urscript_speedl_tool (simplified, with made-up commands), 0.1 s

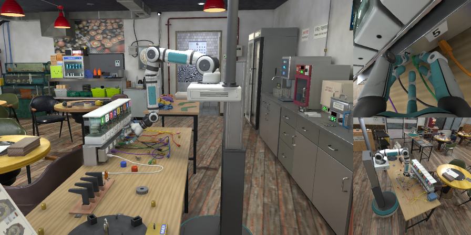R -355 523 1765, -80 60 -7, 60 79 -11, 33, tips 0 -25 147, 23 -8 146, 14 20 146, -14 20 147, -23 -8 146. Base. Camera 1418, 0 21 98, 100 1 0

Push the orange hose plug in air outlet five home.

speedl(in_tool([0.103, -0.037, -0.074, -0.01, -0.10, -0.30]), a=5)
rq_move(202)
set_thumb([0.000, 0.000, 0.000])
set_index([0.000, 0.000, 0.000])
set_middle([0.000, 0.000, 0.000])
set_ring([0.000, 0.000, 0.000])
set_little([0.000, 0.000, 0.000])
set_base([0.000, 0.000, 0.00])
